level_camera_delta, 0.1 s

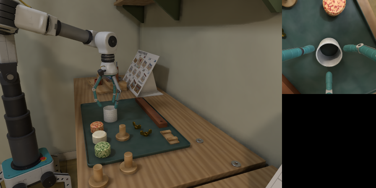R -146 340 853, 0 100 0, -72 0 69, 73, tips 0 -43 199, 37 21 199, -37 22 199. Base. Camera 426, 0 32 95, 100 -1 0

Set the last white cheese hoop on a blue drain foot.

R500519500500500500501t500500500i500500500m499500500 B500500500
